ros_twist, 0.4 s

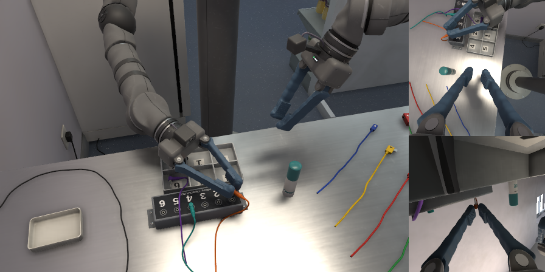R 740 198 76, 48 86 -16, -87 48 1, 7. L 591 272 137, 24 -41 -88, -90 -43 -4, 20. Camera 1134 256 632, -67 -19 -72, -25 97 -2

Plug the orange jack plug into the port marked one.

right_twist: {linear: {x: 0.004, y: 0.000, z: -0.009}, angular: {x: 0.00, y: 0.00, z: 0.00}}
right_gripper: {position: 0.000}
left_twist: {linear: {x: 0.000, y: 0.000, z: 0.000}, angular: {x: 0.00, y: 0.00, z: 0.00}}
left_gripper: {position: 0.020}
